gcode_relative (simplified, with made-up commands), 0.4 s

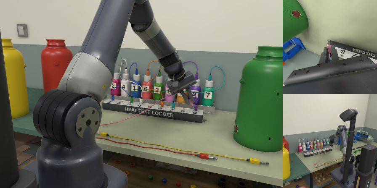R 607 -204 123, 35 -40 -85, -25 83 -50, 12. Base. Camera -308 -289 375, 92 31 -25, 32 -95 2

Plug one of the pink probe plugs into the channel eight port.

G91 G1 X57.4 Y25.8 Z-3.2 A18.2 B-10.6 C-14.7 S0.0
